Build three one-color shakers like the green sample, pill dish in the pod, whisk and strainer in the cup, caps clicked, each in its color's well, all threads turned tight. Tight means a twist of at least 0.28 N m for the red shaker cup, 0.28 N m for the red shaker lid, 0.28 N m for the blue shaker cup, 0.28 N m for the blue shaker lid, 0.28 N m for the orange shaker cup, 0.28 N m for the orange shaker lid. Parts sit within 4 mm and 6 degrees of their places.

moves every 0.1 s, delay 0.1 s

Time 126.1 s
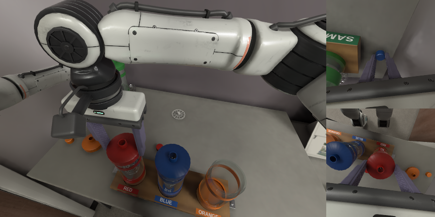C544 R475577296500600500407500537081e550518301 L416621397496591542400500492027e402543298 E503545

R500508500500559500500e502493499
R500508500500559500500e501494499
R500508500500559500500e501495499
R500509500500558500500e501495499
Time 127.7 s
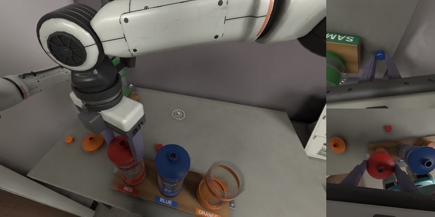C544 R475578296500600500580500441081e550501295 L416622397496591542400500492027e402543298 E503545

R500504500500540500519e499489494
R500502500500523500500e500493497
R500501500500508500500
L500501500
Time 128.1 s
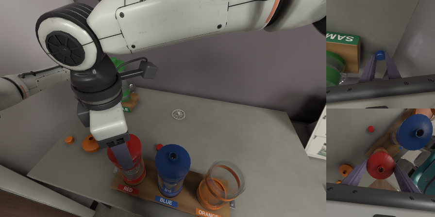C544 R475578296500600500535500406081e549496293 L416622397496591542400500492027e402543298 E503545

hold
hold
hold
hold
R500501500500488500500
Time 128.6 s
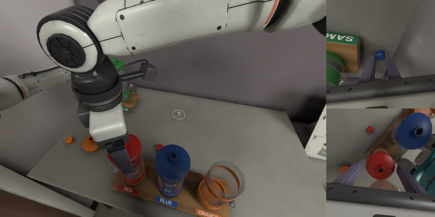C544 R475578296500600500534500406100e549496293 L416622397496591542400500492027e402543297 E503545

R500503500500474500500
R500507500500460500500
R500509500500450500500e502515507
R500512501500445500500e502516507
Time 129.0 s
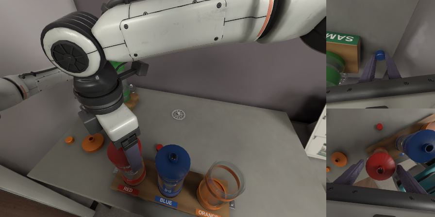C544 R475580296500600500572500431100e550500295 L416622397496591542400500492027e402543297 E503545

R500513501500444500500e501518507
R500515500500443500500e501520507
R500516500500443500500e501518506
R500517500500444500500
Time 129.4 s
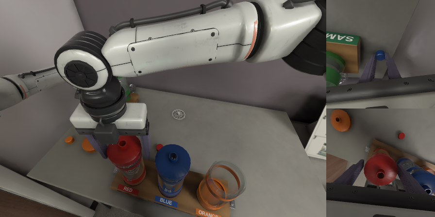C544 R475587296500600500598500520100e550510298 L416622397496591542400500492027e402543297 E503545

R500518500500444500500
R500518500500443500500
R500517500501443500500e499514503
R500515500501444500500e499511502
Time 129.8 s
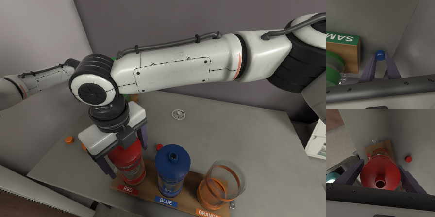C544 R476594296500600499558500582100e550517300 L416622397496591542400500492027e402543297 E503545

R500514500500444500500e499512502
R500512501500443500500e500512502
R500510501500443500500e499509501
R500507500501444500500
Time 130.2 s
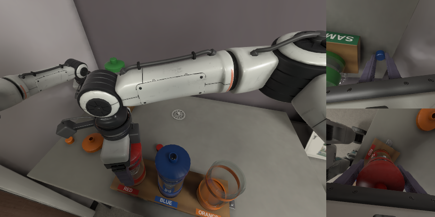C544 R475600296500600500466500594100e550523301 L416622397496591542400500492027e402543297 E503545

R500505500500445500500
R500506500500452500500
R500509500500462500470
R500512499500478500500e499503500
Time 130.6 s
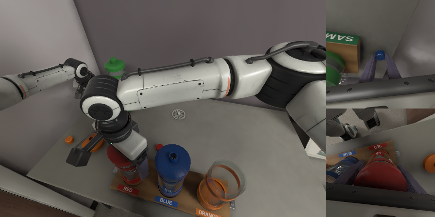C544 R475602296500600500416500554100e550526302 L416621397496591542400500492027e402543297 E503545

R500514500e498503500
R501516500
hold
hold
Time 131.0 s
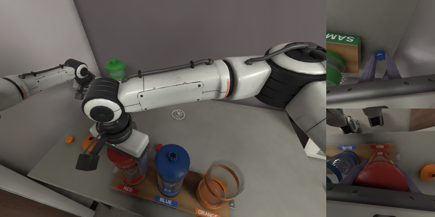C544 R475602297499600500409499542083e550526302 L416622398496590542400500492027e402544298 E503545

hold
hold
hold
R501517500499511499500
R501518500499525499500
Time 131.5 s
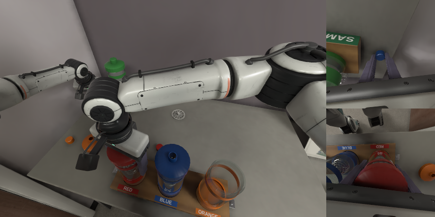C544 R475602297499600500410499544083e550526302 L416622398496590542400500492027e402544298 E503545

R501519500499539499500
R501519499499550499500
R501519499499554499500e497505500
R501519499499555499500e498503500
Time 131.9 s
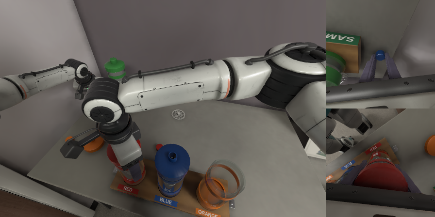C544 R475602297499600501461499592083e550526302 L416622398496590542400500492027e402544298 E503545

R501519499498556499500e497504500
R501519499498556500500
R501519499498555500500
R501519498498555499500
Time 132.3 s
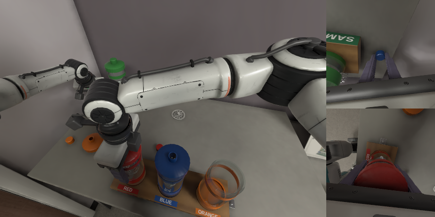C544 R475603297499600502531499595083e550524302 L416622398496590542400500492027e402544298 E503545

R501519498498556499500e497505500
R501519498498556500500e498503500
R500519498498556500500
R500518498498556500500
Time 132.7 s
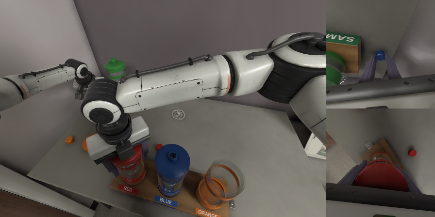C544 R475603297500600502594499533083e549523302 L416622398496590542400500492027e402544298 E503545

R500518498498556501500
R501519499498557501500e501505501
R501519499499557501500e499501500
R500519499499556501500
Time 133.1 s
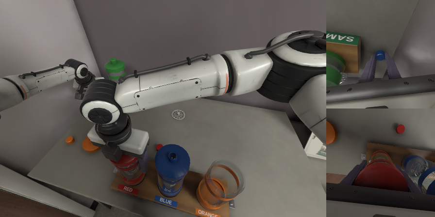C544 R475603297501600501589500454083e548521301 L416622398496590542400500492027e402544298 E503545

R500519499499549501500
R501519500500540501500
R501519500500524500500
hold
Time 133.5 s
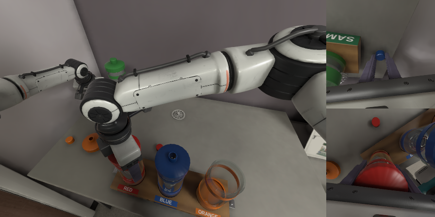C544 R475603297500600500554500416083e548520301 L416622398496590542400500492027e402544298 E503545

R501519500500504500500
hold
R501519500500503500517
R501518500
R501517500 L500500501
R501513500 L499493501
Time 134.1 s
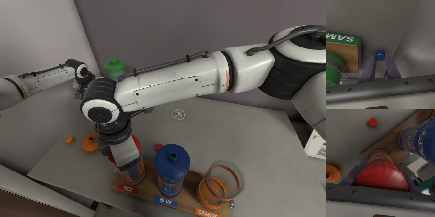C544 R475603297500600500552500414083e548520301 L416622398496590542400500492027e402543298 E503545

R502507500 L499482501
R502501500 L500465501
R501494500 L501450501e494473499
R500485499e501488498 L500443500499499500500
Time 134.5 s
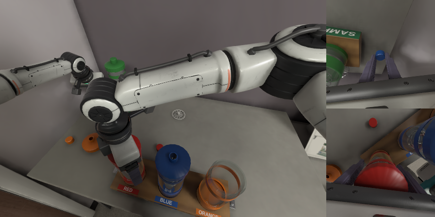C545 R475602296500600500551500414100e549520301 L416613397496590543400500492027e400539297 E503545

R500476499 L501444496499497500500
R500462500 L507453483500491500500
R500448501 L513464468500483500500
R500441500 L518472456499477500500
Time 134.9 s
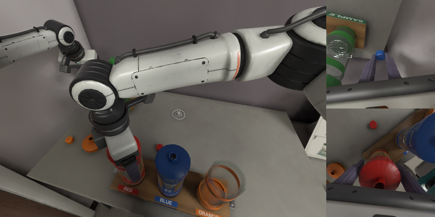C545 R475588296500600500550500413100e550511299 L418587392492590542402500482027e395525293 E503545

R502443499500500500500 L522478448499474500500
R513453501500498500500 L524483444499471500500
R527464502500497500500e525482495 L525486442499469500500
R544474503499495500500e542488496 L527488442498468500500
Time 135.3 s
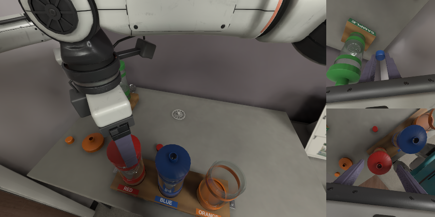C544 R478567296500600501551501414100e553504297 L427578373479590538414501449027e393520290 E503545

R557481504500493500500 L528488442498466500500e519485510
R564487505500492499500 L531488443498465500500e525477510
R566490504499492499500 L534488444499464500500e532465508
R566492504499491499500 L537488446499464500500e539457504
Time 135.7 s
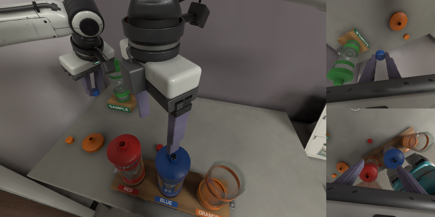C545 R500558298499600501559501419100e575501294 L439572348464590523448501415027e399512293 E503545

R566493504500491499500 L540487447498464499500e544454500
R566494504500491499500e554510474 L543487449498463499500e544463499
R566495504499491499500e551505467 L546487451499463499500e541477501
R566496504499491499500e547508463 L549488454499465499500e538487502
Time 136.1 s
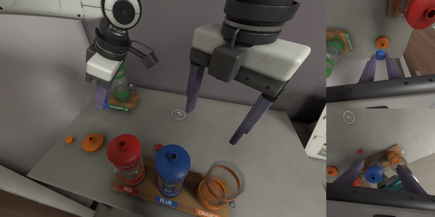C544 R532554300499600501571501429100e607506281 L458566323457590498506501400027e421492294 E503545

R566497504500491498500e543507460 L551488456499466499500e536490501
R566498505500491498500e538510460 L553489458499467499500e535491500
R565500505500491499500e533516462 L555489459499468499500e534491498
R561506504500493499500 L556492460499470499500e532496499
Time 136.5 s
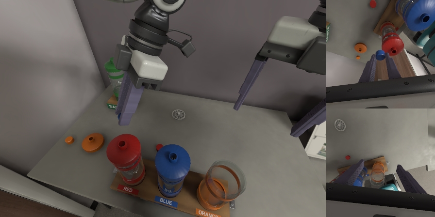C544 R561552302499600500580501440100e624511264 L480560304464591478553501415027e436488294 E503545

R553510503500495499500 L555496461499473499500e530500500
R535512503500496499500 L548506467499477499500e526502500
R518513502 L538515474499482499500
R507509502 L522518485499489499500
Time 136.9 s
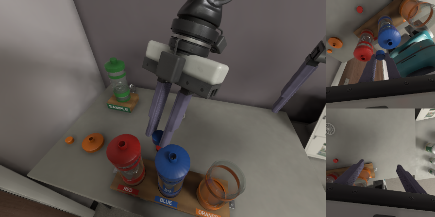C544 R579556303499600500584501446100e630517255 L499559291473590467578501438027e445487293 E503545

L509517495500495499500
L502511500
hold
L501501500500500499500
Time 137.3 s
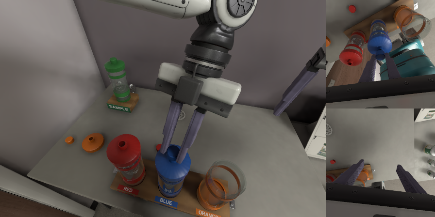C545 R581558304499600500584501446100e631518254 L505566287477590464584501446027e449490294 E503545

hold
hold
hold
L501501501
L501503501
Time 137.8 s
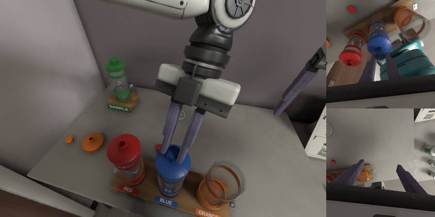C544 R581558304500600500584500446100e631518254 L505566287477591464584500446027e448490295 E503545

L500505500
L500507500
L500508500
L500509500
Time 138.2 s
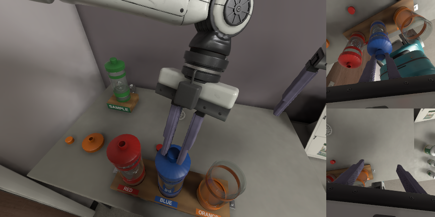C544 R581558304500600500584500446100e631518254 L505568287477591464584500446027e449491295 E503545

L500510500
L500510500
L500510500e502501500
L500511500
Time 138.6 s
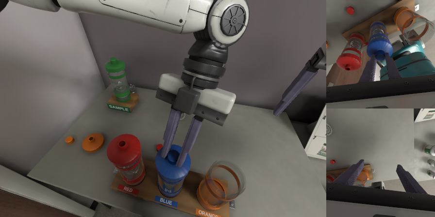C544 R581558304500600501584501446100e631518254 L505571287477590464584500446027e449492296 E503545

hold
hold
L500505500
L500501500500500499519
L500499500
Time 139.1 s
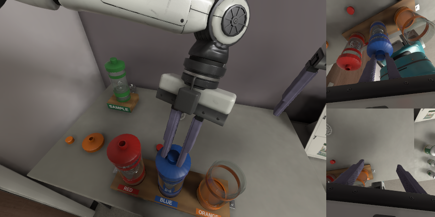C544 R581558304500600500584500446100e631518254 L505571287477590464584500446027e449492296 E503545

R500500500
L501498500
L500498500
L500497500
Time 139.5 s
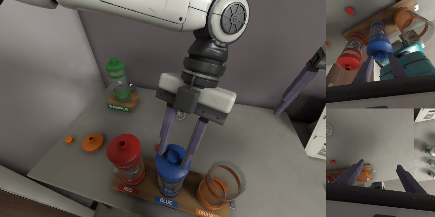C544 R581558304500600500584501446100e631518254 L505570287478591464584499446046e449492296 E503545

L500495500
L500490500
L498483500501500500500
L488473502506500497500e479479488
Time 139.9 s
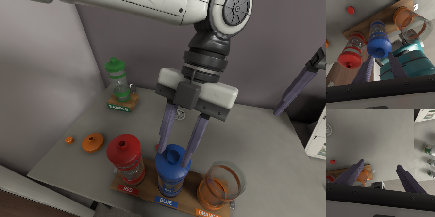C544 R581558304500600500584501446100e631518254 L505567287478591464584499446046e448491295 E503545

L476467505511500493500e458471480
L462470506515500490500e437473475
L452480507517500489500e425483471
L453494507516500490500e428495472
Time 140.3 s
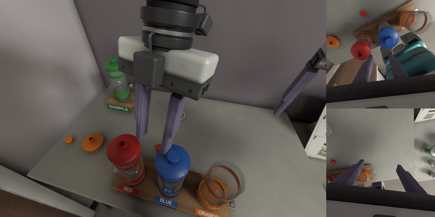C544 R581558304499600500584501446100e631518254 L492555289489598482584500446046e431481287 E503545

L460504505513500492500e440505476
L476510504508500495500e463507485
L490512502504500498500
L498509501502500500500
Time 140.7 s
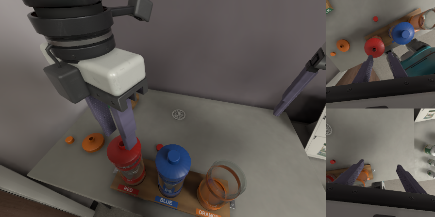C544 R581558304500600500584501446100e631518254 L478557291500600499584499446046e405481277 E503545

hold
hold
hold
B500500496
R500500500 B500500486
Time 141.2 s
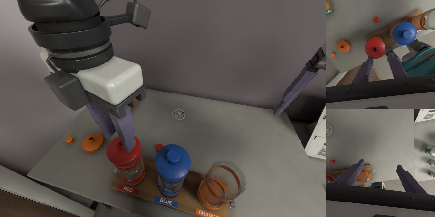C544 R581558304500600500584501446100e631518254 L478558291500600500584500446046e405481277 E503545

B500500471
R501500499 B500500456
B500500444
L501500500 B500500435
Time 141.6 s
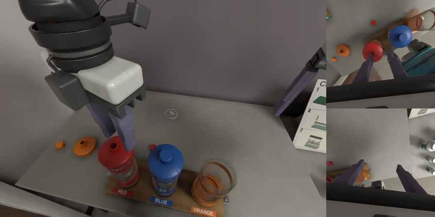C545 R581558303500600500584500446100e632518250 L478558291500600500584500446046e406481279 E503545

R501500500 B500500430
B500500429
B500500432
B500500439
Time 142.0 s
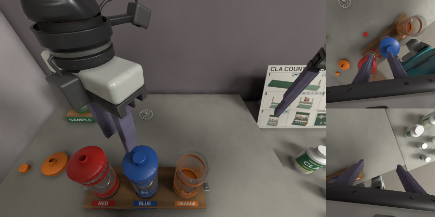C545 R581558303500600501584501446100e632518250 L478558291500600500584500446046e406481279 E503545

B500500448
R499500500 B500500460
B500500474
hold
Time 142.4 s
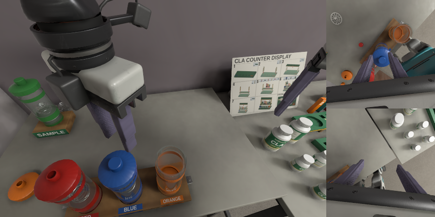C544 R581558303499600501584501446100e631518253 L478558291500600500584500446046e405481277 E503545

R498500501 L499500500
hold
hold
hold
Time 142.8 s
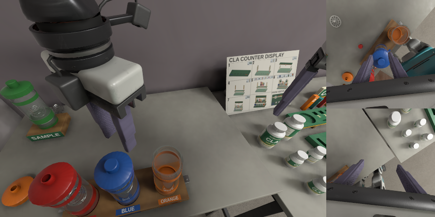C545 R581558304500600500584501446100e631518254 L478558291500600500584500446046e405481277 E503545

E502500
E518503
E543507
E564510
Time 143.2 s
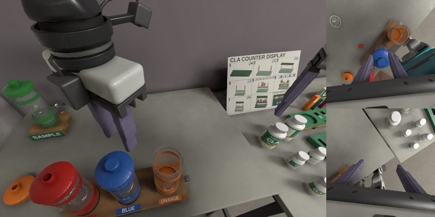C545 R584558301500600500582500443100e632518249 L480558292500600500582500443046e406481280 E505546

E567510
E548507
hold
hold
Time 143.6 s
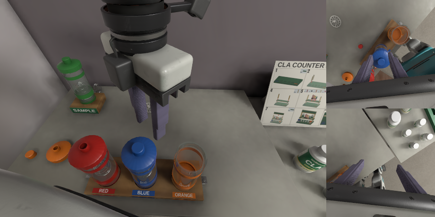C547 R598557278500600500565500424100e632517216 L496557296500600500565500424046e421481303 E520548

hold
hold
hold
hold
L498491502499501501500
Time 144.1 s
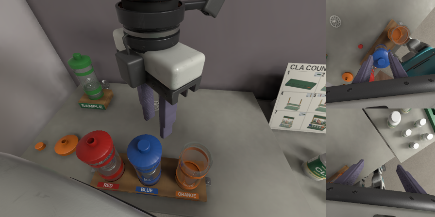C547 R599557276500600500564500423100e631517214 L497557296500600500564500423046e423480305 E521548

L495481506498503502511
L485473520498506504500
L475470534497509506500
L467475545495511507500e487511504
